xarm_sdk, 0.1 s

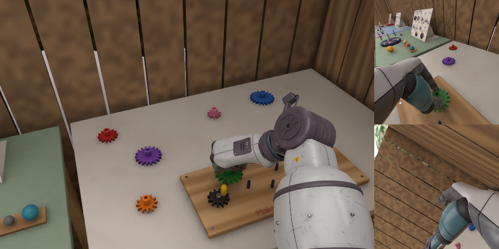R 623 -75 348, 30 95 10, 95 -30 6, 119, tips 21 -14 152, 30 130 154, 6 130 155. L 551 321 87, 39 -7 -92, -18 -98 0, 4, tips 22 -41 153, 24 -75 155, 9 -56 78. Camera 8 508 667, 78 -12 -62, -17 -98 -2
right.set_servo_cartesian([622.6, -74.6, 347.7, 32.0, -83.4, -139.6])
right.set_gripper_position(850)
right.move_thumb(21.4, -13.5, 151.9)
right.move_index(29.9, 129.6, 153.6)
right.move_middle(5.8, 130.3, 154.5)
left.set_servo_cartesian([551.1, 321.4, 86.7, 179.7, -23.5, -10.1])
left.set_gripper_position(26)
left.move_thumb(21.7, -41.4, 153.0)
left.move_index(23.6, -75.2, 155.2)
left.move_middle(8.9, -55.6, 78.3)

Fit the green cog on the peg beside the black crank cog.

right.set_servo_cartesian([622.7, -74.4, 347.7, 32.1, -83.4, -139.7])
right.move_thumb(21.3, -13.4, 152.0)
right.move_index(30.0, 129.5, 153.6)
right.move_middle(5.7, 130.2, 154.5)
left.set_servo_cartesian([551.1, 321.3, 81.8, 179.7, -23.5, -10.1])
left.set_gripper_position(0)
left.move_thumb(23.0, -51.0, 150.2)
left.move_index(24.9, -65.3, 151.8)
left.move_middle(8.9, -55.6, 78.2)
